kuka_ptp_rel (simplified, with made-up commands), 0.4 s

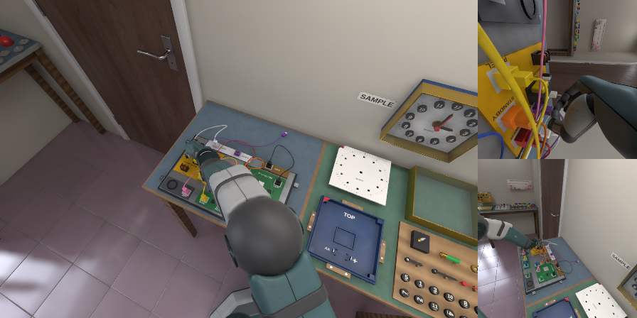R joints -101 58 83 -22 -56, -63 739 45, 39 62 -68, -79 60 10, 0, tips 18 38 107, 19 51 108, 7 43 74. Torso joints 640. Base. Head 77 58. Camera -45 240 742, 11 51 -85, 98 -22 0

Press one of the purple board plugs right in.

PTP_REL {A1 0.03, A2 1.53, A3 -0.98, A4 -0.48, A5 -0.02}
GRIP(0.4)
SET_thumb({thumb_x 2.0, thumb_y 13.8, thumb_z -11.0})
SET_index({index_x 2.8, index_y -14.0, index_z -10.9})
SET_middle({middle_x 0.0, middle_y 0.0, middle_z -2.7})
